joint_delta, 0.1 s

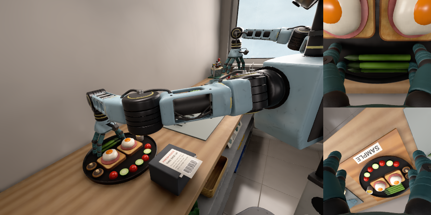R joints 117 31 -106 65 -69 99 122, 564 -215 219, 0 0 -100, 0 100 0, 112, tips 19 -66 131, 19 66 131, -19 66 131, -19 -66 131. L joints 75 86 -79 69 -89 85 104, 399 626 22, 0 0 -100, -52 86 0, 112, tips 18 66 131, 19 -65 132, -19 -65 131, -19 66 131. Torso joints 649. Base. Camera -210 573 418, 87 -30 -39, -35 -93 -8

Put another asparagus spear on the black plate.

L494502496503501489501500t500500500i500501500m500507502r500494502 B500500500
